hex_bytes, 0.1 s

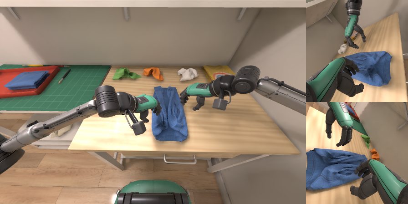R 165 361 295, 2 100 6, -75 -2 66, 38, tips 14 20 124, 21 73 126, 4 73 125, -13 74 122, -28 76 109. L -5 370 241, 11 99 8, -74 13 -66, 37, tips 15 -21 124, 21 -73 125, 4 -73 125, -13 -74 122, -27 -75 109. Base. Head 0 38. Camera 454, 0 75 66, 100 0 0

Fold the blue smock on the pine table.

88F7648237FA8358B997D80080080080080080080080C8008008008007FF80F8007F18148187847EE74797E800800800800800800800800800800800800800800800800800800800800
